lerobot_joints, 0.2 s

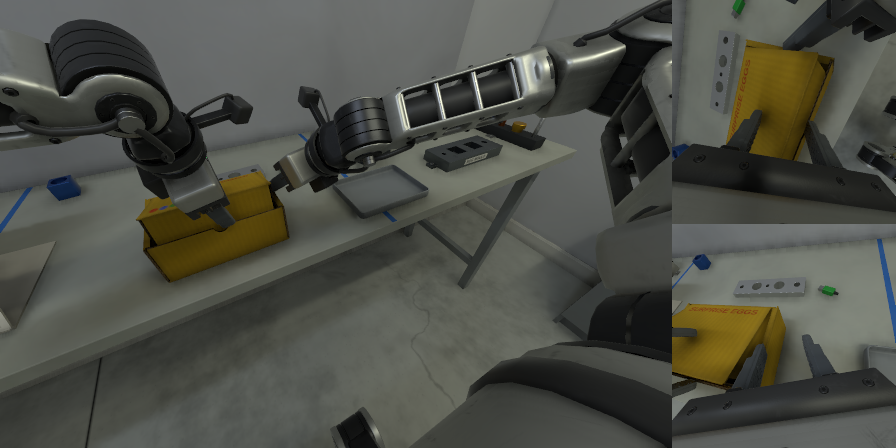R joints 119 53 -121 124 -128 44 70, 510 -145 93, 72 30 -62, 37 -93 -2, 50. L joints 110 18 -96 102 -98 75 1, 470 -19 109, 45 -14 -88, -89 -10 -44, 60. Torso joints 256. Base. Head -28 42. Camera 113 -39 337, 66 -35 -67, -47 -88 0
{"right_j1.pos": 119.2, "right_j2.pos": 53.3, "right_j3.pos": -121.2, "right_j4.pos": 123.7, "right_j5.pos": -128.4, "right_j6.pos": 43.6, "right_j7.pos": 70.2, "right_grip.pos": 46, "left_j1.pos": 109.6, "left_j2.pos": 17.6, "left_j3.pos": -96.1, "left_j4.pos": 102.3, "left_j5.pos": -98.1, "left_j6.pos": 75.4, "left_j7.pos": 1.3, "left_grip.pos": 55, "t1.pos": 256.5, "forward.pos": 0.0, "left.pos": 0.0, "turn_left.pos": 0.0, "pan.pos": -28.0, "tilt.pos": 41.9}

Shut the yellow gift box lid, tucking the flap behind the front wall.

{"right_j1.pos": 118.5, "right_j2.pos": 52.2, "right_j3.pos": -121.8, "right_j4.pos": 123.2, "right_j5.pos": -128.5, "right_j6.pos": 44.4, "right_j7.pos": 70.2, "right_grip.pos": 46, "left_j1.pos": 109.4, "left_j2.pos": 18.0, "left_j3.pos": -96.0, "left_j4.pos": 104.0, "left_j5.pos": -98.0, "left_j6.pos": 75.5, "left_j7.pos": 2.6, "left_grip.pos": 54, "t1.pos": 255.9, "forward.pos": 0.0, "left.pos": 0.1, "turn_left.pos": 0.0, "pan.pos": -28.0, "tilt.pos": 41.9}
